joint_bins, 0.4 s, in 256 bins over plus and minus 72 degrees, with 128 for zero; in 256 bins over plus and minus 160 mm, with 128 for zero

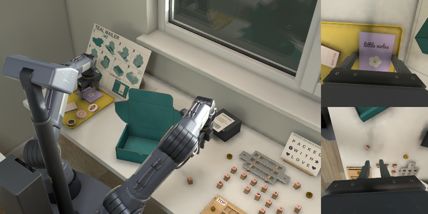R joints 13 21 19 93 -28 71 -75, 464 -257 183, 0 0 -100, 100 1 0, 26. L joints 17 57 -18 49 -11 63 61, 595 496 19, 1 14 -99, 99 -13 0, 98. Torso joints 405. Base. Camera -485 -746 1343, 61 44 -66, 58 -81 0

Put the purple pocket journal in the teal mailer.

128 128 128 128 128 128 128 61 128 128 128 129 128 128 128 198 128 128 128 128
